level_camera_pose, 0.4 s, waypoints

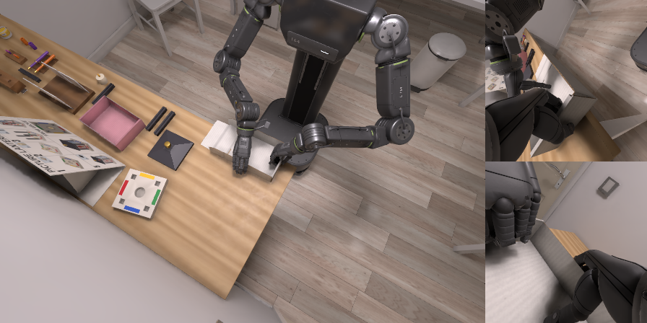R -4 912 367, -4 97 -23, -16 -23 -96, 81, tips 12 -10 101, 17 81 106, 3 90 106, -11 90 102, -24 87 86. L 136 907 366, -2 92 -38, 88 -16 -44, 4, tips 13 -34 102, 18 -50 104, 3 -51 103, -10 -51 103, -22 -73 92. Base. Camera 1734, -2 93 38, 100 2 0
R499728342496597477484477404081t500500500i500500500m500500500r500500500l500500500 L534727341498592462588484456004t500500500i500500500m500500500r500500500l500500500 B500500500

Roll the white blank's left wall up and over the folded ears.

R499729342496597476484475404078t504503502i500498500l500501499 L534727341498592462588484456009t500502500i500497500m500497500r500497500l500498499
